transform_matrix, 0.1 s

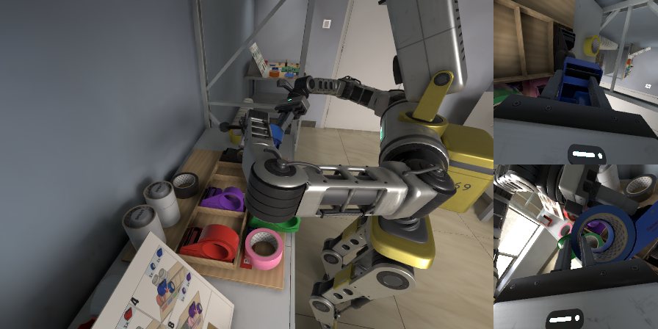R 408 -5 259, 10 88 -46, 87 -30 -39, 17. L 516 30 206, 44 -61 -66, 7 -71 70, 49. Base. Camera 202 659 605, 36 -72 -59, -89 -45 1
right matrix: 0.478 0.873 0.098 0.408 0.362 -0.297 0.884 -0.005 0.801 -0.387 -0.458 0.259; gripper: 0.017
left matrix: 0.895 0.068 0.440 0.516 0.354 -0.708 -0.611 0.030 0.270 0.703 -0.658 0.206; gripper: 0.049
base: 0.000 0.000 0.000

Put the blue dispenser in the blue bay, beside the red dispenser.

right matrix: 0.476 0.874 0.099 0.406 0.361 -0.297 0.884 0.003 0.802 -0.385 -0.457 0.251; gripper: 0.000
left matrix: 0.895 0.068 0.440 0.516 0.354 -0.707 -0.612 0.030 0.269 0.704 -0.657 0.207; gripper: 0.030
